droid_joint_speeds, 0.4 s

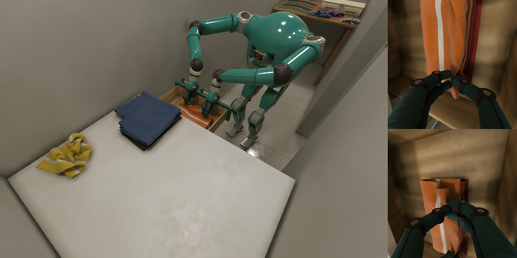R joints 106 53 -87 86 -107 58 50, 650 -129 746, 36 9 -93, -90 -22 -37, 0, tips 0 -12 145, 12 1 146, -12 -3 144. L joints 112 33 -91 81 -115 72 -87, 622 18 741, 40 9 -91, -89 -20 -41, 0, tips 0 8 145, 12 -9 146, -12 -7 147. Torso joints 368. Base. Camera 1186 543 1490, -43 -49 -76, -76 64 2

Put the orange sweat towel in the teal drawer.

[-0.03, -0.03, -0.01, -0.03, 0.00, 0.00, -0.02, 1.00, 0.000, 0.000, 0.000, 0.000, 0.000, 0.000, 0.000, 0.000, 0.000, -0.02, -0.01, -0.01, 0.00, 0.00, -0.01, 0.01, 1.00, 0.000, 0.000, 0.000, 0.000, 0.000, 0.000, 0.000, 0.000, 0.000, 0.000, 0.000, 0.000, 0.000]
